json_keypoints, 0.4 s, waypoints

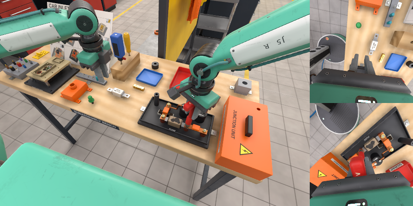R 459 5 121, -1 0 -100, 55 83 0, 21. L 483 354 169, 0 0 -100, 100 -6 0, 18. Base. Camera 128 27 546, 60 20 -77, 32 -95 0
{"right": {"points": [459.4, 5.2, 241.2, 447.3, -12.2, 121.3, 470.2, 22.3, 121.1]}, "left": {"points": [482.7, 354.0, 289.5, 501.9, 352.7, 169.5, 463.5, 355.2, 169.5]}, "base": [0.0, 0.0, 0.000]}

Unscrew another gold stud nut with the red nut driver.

{"right": {"points": [459.7, 5.7, 240.0, 453.6, -2.9, 120.0, 464.3, 14.0, 119.9]}, "left": {"points": [482.9, 353.8, 289.4, 502.0, 352.6, 169.3, 463.6, 355.1, 169.4]}, "base": [0.0, 0.1, 0.000]}
